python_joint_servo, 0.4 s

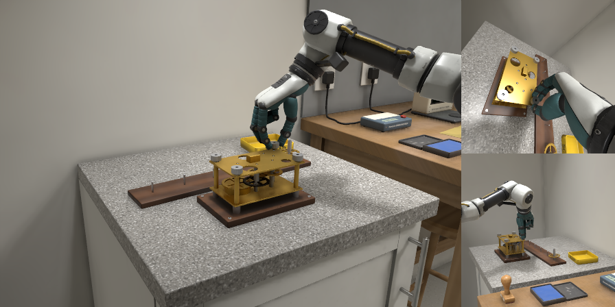R joints 25 44 81 66 -82 -44, 504 -448 977, 0 -1 -100, 77 64 -1, 11, tips 13 34 124, 24 62 126, 7 59 125, -10 41 57, -21 40 52. Torso joints 440. Base. Camera 198 306 1227, 45 -83 -32, -88 -48 0
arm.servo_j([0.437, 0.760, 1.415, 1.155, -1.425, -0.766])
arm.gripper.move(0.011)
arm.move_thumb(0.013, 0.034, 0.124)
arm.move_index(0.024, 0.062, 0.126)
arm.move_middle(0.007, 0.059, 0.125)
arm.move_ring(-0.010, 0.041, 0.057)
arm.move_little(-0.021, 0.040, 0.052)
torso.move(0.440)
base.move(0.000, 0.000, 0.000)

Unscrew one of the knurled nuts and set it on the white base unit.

arm.servo_j([0.853, 0.612, 0.850, 1.049, -1.857, -1.602])
arm.gripper.move(0.000)
arm.move_thumb(0.016, 0.042, 0.122)
arm.move_index(0.022, 0.053, 0.123)
arm.move_middle(0.006, 0.054, 0.123)
arm.move_ring(-0.010, 0.044, 0.055)
arm.move_little(-0.021, 0.041, 0.051)
